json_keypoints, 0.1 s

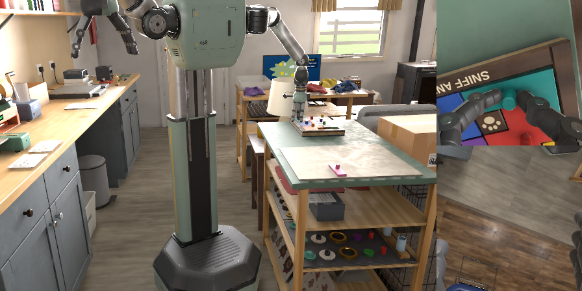R 429 -505 1295, 0 0 -100, 0 100 0, 126, tips 0 -75 145, 23 74 147, 0 74 147, -23 74 147. L -70 649 833, 1 -1 -100, -64 76 -1, 13, tips 0 16 145, 23 -86 142, 0 -15 147, -23 -82 143. Base. Camera 1422 -739 1365, -82 47 -33, 50 86 -2
{"right": {"points": [429.3, -505.1, 1414.9, 429.2, -578.1, 1294.9, 429.1, -432.0, 1295.0], "thumb": [0.0, -75.3, 145.1], "index": [23.0, 73.6, 146.7], "middle": [0.0, 73.6, 146.7], "ring": [-23.0, 73.6, 146.7]}, "left": {"points": [-71.5, 649.8, 953.5, -81.1, 661.4, 833.3, -59.9, 636.2, 833.7], "thumb": [0.0, 16.1, 144.8], "index": [23.0, -86.0, 142.0], "middle": [0.0, -14.5, 146.7], "ring": [-23.0, -82.0, 142.7]}, "base": [0.0, 0.0, 0.000]}

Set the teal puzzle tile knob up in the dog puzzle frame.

{"right": {"points": [429.4, -505.1, 1414.9, 429.1, -578.2, 1294.9, 429.1, -432.1, 1295.0]}, "left": {"points": [-71.2, 650.2, 954.0, -83.9, 665.6, 833.7, -56.3, 632.8, 834.2], "thumb": [0.0, 22.1, 143.8], "index": [23.0, -93.0, 137.0], "middle": [0.0, -20.5, 145.6], "ring": [-23.0, -91.0, 137.7]}, "base": [0.2, 0.0, 0.000]}
